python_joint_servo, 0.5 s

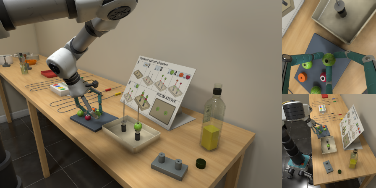R joints 104 1 -117 117 -120 63 101, 384 141 66, 40 20 -89, -80 -40 -45, 26, tips 0 -20 198, 17 9 199, -16 10 199. Torso joints 424. Camera 288 -672 474, 33 87 -36, 93 -36 0
arm.servo_j([1.816, 0.011, -2.034, 2.041, -2.093, 1.091, 1.761])
arm.gripper.move(0.026)
arm.move_thumb(0.000, -0.020, 0.198)
arm.move_index(0.017, 0.009, 0.199)
arm.move_middle(-0.016, 0.010, 0.199)
torso.move(0.424)

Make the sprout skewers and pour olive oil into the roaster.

arm.servo_j([2.030, 0.301, -2.008, 2.075, -1.824, 0.973, 1.379])
arm.gripper.move(0.011)
arm.move_thumb(0.000, -0.016, 0.198)
arm.move_index(0.010, 0.006, 0.197)
arm.move_middle(-0.010, 0.006, 0.197)
torso.move(0.422)
